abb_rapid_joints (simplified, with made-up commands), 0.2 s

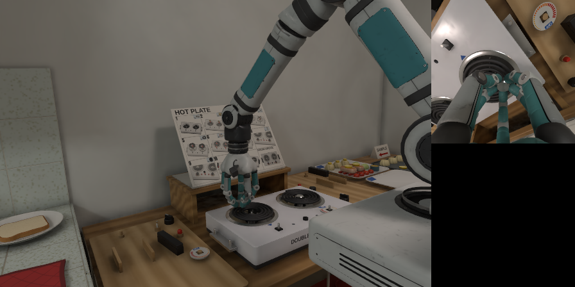R joints -13 24 114 0 42 17, 528 110 122, 1 0 -100, 100 -8 0, 20, tips 0 -18 146, 17 -6 146, 11 15 146, -11 15 147, -18 -6 147. Torso joints 694. Base. Camera -159 554 446, 87 -47 -18, -48 -87 -5
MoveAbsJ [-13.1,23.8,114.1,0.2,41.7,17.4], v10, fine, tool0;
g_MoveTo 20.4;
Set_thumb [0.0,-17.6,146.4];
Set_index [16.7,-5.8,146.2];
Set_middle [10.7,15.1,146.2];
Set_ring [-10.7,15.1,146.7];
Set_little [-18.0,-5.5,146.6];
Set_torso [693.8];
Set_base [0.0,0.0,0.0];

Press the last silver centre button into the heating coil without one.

MoveAbsJ [-9.8,23.2,115.8,-0.2,41.0,14.8], v200, fine, tool0;
g_MoveTo 5.7;
Set_thumb [0.0,-8.9,142.3];
Set_index [6.0,-1.9,140.3];
Set_middle [4.0,5.1,140.2];
Set_ring [-3.5,4.3,140.6];
Set_little [-6.3,-1.9,140.5];
Set_base [0.1,0.2,0.0];
